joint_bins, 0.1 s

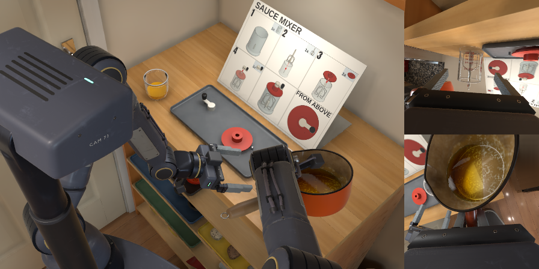R joints 42 0 63 122 -38 51 -106, 388 -187 181, 36 -6 -93, -53 -84 -15, 21. L joints -24 42 -9 128 -29 -48 -4, 473 -41 86, 63 -68 -37, 73 68 0, 110. Torso joints 526. Base. Camera -186 -328 1065, 55 34 -76, 53 -85 0

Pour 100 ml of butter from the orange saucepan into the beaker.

120 147 137 124 109 153 145 0 128 128 128 128 128 127 128 254 129 128 128 128
